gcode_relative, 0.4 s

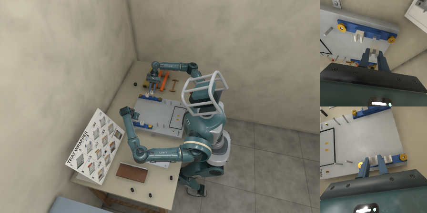R 469 -290 138, 1 65 -76, 100 -1 1, 23. L 521 -4 138, 0 -44 -90, 100 0 0, 23. Base. Camera 64 760 1334, 20 -59 -78, -97 -26 -5

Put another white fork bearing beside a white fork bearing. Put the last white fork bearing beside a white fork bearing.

T1 G91 G1 X-1.0 Y1.0 Z-12.5 A0.0 B0.2 C0.0 S14.3
T2 G91 G1 X-1.6 Y1.2 Z-14.0 A0.0 B0.0 C0.0 S14.0
